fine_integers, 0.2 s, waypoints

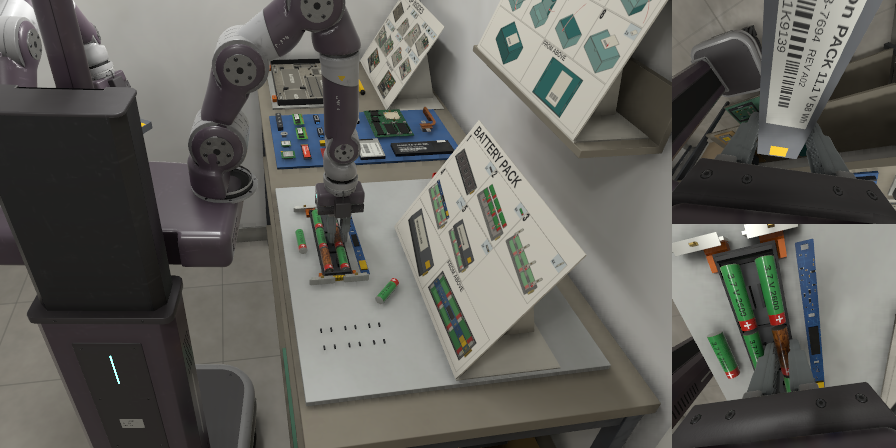R 68 -419 36, 0 0 -100, 14 -99 0, 17. L 472 132 87, -15 -31 -94, 90 -43 0, 59. Base. Camera -861 -362 781, 79 -4 -61, -3 -100 4
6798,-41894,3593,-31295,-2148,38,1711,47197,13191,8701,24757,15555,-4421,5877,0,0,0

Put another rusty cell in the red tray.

6783,-41909,4114,-31322,-2141,28,1208,47189,13189,8721,24760,15556,-4409,4879,5,-1,-1
